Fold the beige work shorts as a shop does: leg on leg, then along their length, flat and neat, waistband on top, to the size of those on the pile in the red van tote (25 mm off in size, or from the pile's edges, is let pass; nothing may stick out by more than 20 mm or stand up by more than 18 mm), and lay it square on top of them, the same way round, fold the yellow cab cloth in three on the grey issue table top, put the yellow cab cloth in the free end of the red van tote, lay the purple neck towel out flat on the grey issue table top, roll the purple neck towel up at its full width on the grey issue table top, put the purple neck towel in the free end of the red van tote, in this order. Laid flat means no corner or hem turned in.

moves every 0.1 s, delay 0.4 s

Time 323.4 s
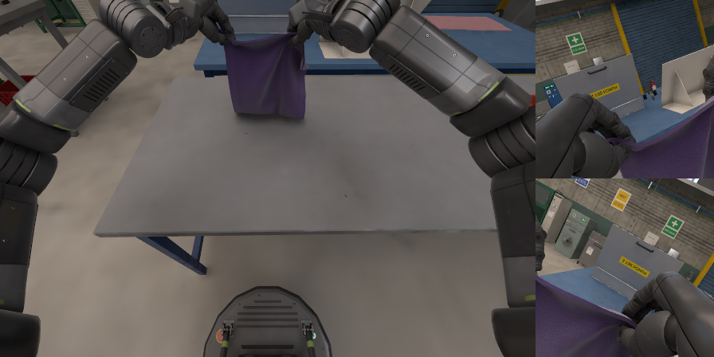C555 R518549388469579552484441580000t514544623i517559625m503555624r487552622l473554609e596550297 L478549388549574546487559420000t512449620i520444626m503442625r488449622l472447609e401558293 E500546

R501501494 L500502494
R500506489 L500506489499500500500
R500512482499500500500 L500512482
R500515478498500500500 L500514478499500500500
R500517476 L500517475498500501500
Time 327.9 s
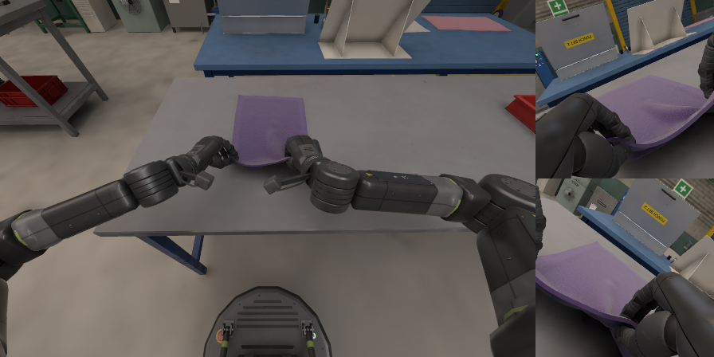C555 R517604336487590542488457589000t514544623i517558625m503555624r487552622l473554609e606578286 L478604336544584533483543412000t512448620i520444626m503442625r488449622l472447609e382584265 E500546

R500507497 L501506497499500502500
L500503498
L500500498500500501500
R501499499 L500499499
hold
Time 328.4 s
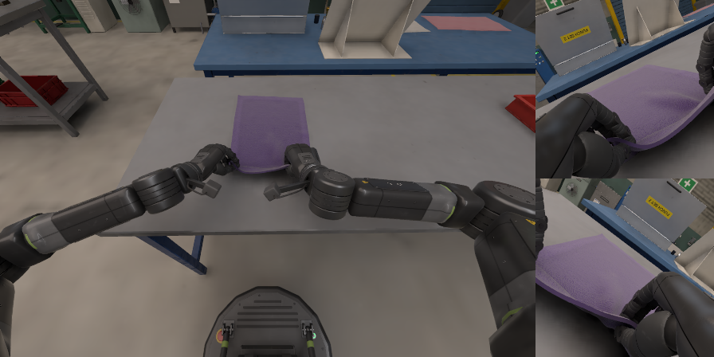C555 R517609335487591539488459590000t514544623i517558625m503555624r487552622l473554609e606581285 L478609335539586532481541411000t512448620i520444626m503442625r488449622l472447609e383586265 E500546

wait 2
Li499520491
Rt504522489i503484494m501494498r500501500l500501500 Lt505486493i499516494m501509497r500499500l500499500
Rt502505498i503492498m501500500r500505500l500505500 Lt503502500i499506497m501504498r500495500l500496500
R500498498t501493501i503499500m500503501r500507500 L500499498t501515504i498499499m501500499r500492500l500494500
Rt500491501i502500500m500504500r500506500l500506500 Lt502516505m501500500r500494500l500495500
R500498497t499489501i502503500m500506501r500506500l500506500 L500498497t503522505i499495499m501497499r500494500l500493500
